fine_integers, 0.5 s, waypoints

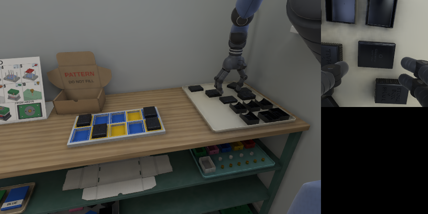R -227 -898 74, 0 0 -100, 100 -2 0, 84, tips 0 -54 176, 15 52 177, -15 52 177. Base. Camera 337 -80 498, -20 -85 -49, -97 24 -2
-22726,-89774,7429,22387,22007,-53,8413,0,-5419,17637,1517,5241,17741,-1517,5246,17746,0,0,0

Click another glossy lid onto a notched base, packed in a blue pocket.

-22416,-88837,5342,22481,21912,-29,8473,0,-5445,17634,1517,5212,17744,-1517,5218,17752,2,0,-6
